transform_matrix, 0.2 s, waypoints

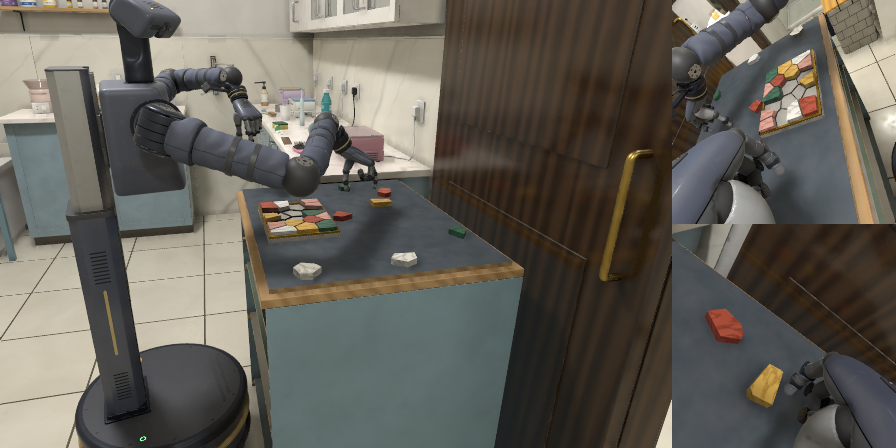R 634 -139 921, 3 -1 -100, 97 -23 3, 48, tips 15 3 124, 15 90 125, 6 43 74, -10 40 66, -21 39 59. L 360 165 1024, 0 0 -100, -22 97 0, 40, tips 15 -9 125, 15 -85 126, 7 -44 74, -10 -41 66, -21 -39 60. Base. Camera -26 -1372 1334, 40 84 -36, 91 -42 1
right matrix: 0.229 0.973 0.032 0.634 0.973 -0.229 -0.006 -0.139 0.001 0.033 -0.999 0.921; gripper: 0.048; thumb: 0.015 0.003 0.124; index: 0.015 0.090 0.125; middle: 0.006 0.043 0.074; ring: -0.010 0.040 0.066; little: -0.021 0.039 0.059
left matrix: -0.974 -0.225 0.001 0.360 -0.225 0.974 0.003 0.165 -0.002 0.003 -1.000 1.024; gripper: 0.040; thumb: 0.015 -0.009 0.125; index: 0.015 -0.085 0.126; middle: 0.007 -0.044 0.074; ring: -0.010 -0.041 0.066; little: -0.021 -0.039 0.060
base: 0.000 0.000 0.000

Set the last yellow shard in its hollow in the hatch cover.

right matrix: 0.187 0.982 0.032 0.676 0.982 -0.187 -0.005 -0.142 0.001 0.033 -0.999 0.909; thumb: 0.015 0.004 0.124; middle: 0.006 0.044 0.074; ring: -0.010 0.040 0.065; little: -0.021 0.039 0.060
left ring: -0.010 -0.041 0.065
